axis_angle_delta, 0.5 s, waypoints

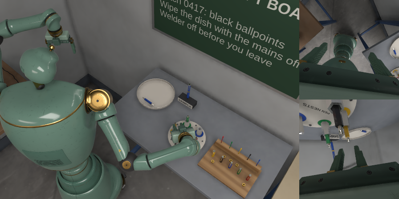R 55 -609 990, 85 17 -50, -20 98 0, 28. L 412 -1 1201, 0 0 -100, 0 -100 0, 110. Base. Camera -676 -495 2166, 61 2 -79, 0 -100 -3

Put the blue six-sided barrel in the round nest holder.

right position: 15.8 9.5 -3.3; rotation: -0.12 0.35 0.93 19.0
left position: 0.0 0.0 0.0
base: 0.0 0.0 0.0
